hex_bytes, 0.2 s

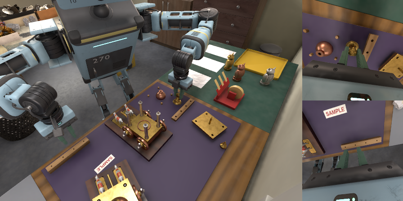R -325 516 336, 1 100 1, -65 2 -76, 26. L 124 579 624, 0 100 0, 74 0 -67, 24. Base. Camera 1399, -2 70 71, 100 3 0

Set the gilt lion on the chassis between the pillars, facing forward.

800800800800800800C327C780278380380278EFEB800800800
